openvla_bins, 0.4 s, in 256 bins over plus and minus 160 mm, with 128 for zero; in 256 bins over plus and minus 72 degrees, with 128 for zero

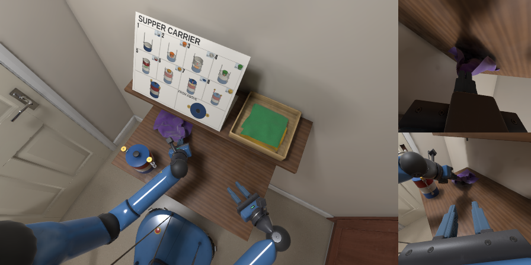R 140 224 778, -52 -53 67, 83 -51 23, 31. L -88 48 965, -3 -42 91, -96 27 9, 2. Base. Camera 1037, 2 -40 -92

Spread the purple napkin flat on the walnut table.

128 128 128 128 128 128 84 140 144 93 131 137 123 9 128 128 128
